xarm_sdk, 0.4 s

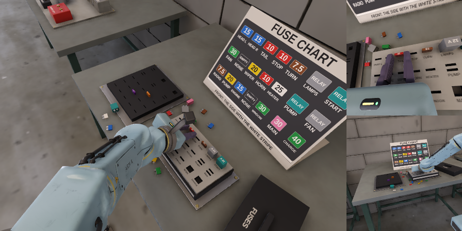R 508 333 56, 88 1 -47, 0 -100 -2, 23. Base. Camera 253 67 585, 37 51 -78, 82 -57 2
arm.set_servo_cartesian([507.6, 332.8, 55.5, -178.1, -61.7, -1.5])
arm.set_gripper_position(268)
base.move(0.0, 0.0, 0.0)

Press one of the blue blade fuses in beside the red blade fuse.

arm.set_servo_cartesian([495.3, 332.7, 75.4, -178.1, -61.8, -1.6])
base.move(0.0, 0.1, 0.0)
